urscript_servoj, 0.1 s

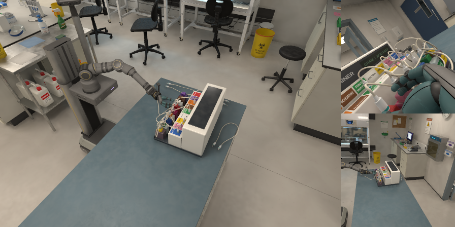R joints -41 77 -51 62 86 -27 59, 772 86 971, 96 27 -7, 27 -96 6, 35, tips 12 16 104, 20 62 105, 4 67 106. Torso joints 525. Base. Camera 1292 -847 1977, -34 60 -72, 87 49 -1
servoj([-0.7123, 1.3445, -0.8861, 1.0758, 1.4974, -0.4777, 1.0355])
rq_move(143)
set_thumb([0.012, 0.016, 0.104])
set_index([0.020, 0.062, 0.105])
set_middle([0.004, 0.067, 0.106])
set_torso([0.525])
set_base([0.000, 0.000, 0.0000])

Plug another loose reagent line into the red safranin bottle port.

servoj([-0.8086, 1.3039, -0.9428, 1.2562, 1.3771, -0.4690, 1.2147])
rq_move(149)
set_thumb([0.012, 0.017, 0.104])
set_middle([0.005, 0.064, 0.106])
